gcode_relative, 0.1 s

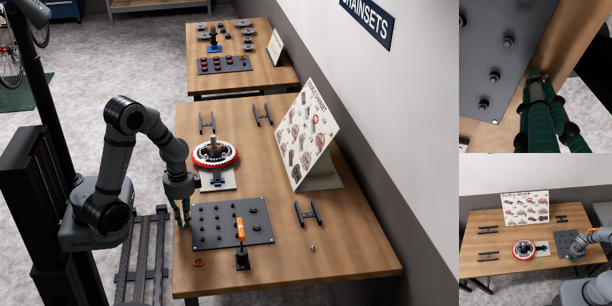R 331 38 17, 0 0 -100, -36 -93 0, 16. Base. Camera 449 -1100 1070, 4 82 -57, 100 -8 -5

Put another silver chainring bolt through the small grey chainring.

G91 G1 X0.3 Y0.6 Z4.4 A0.0 B0.0 C0.0 S13.1
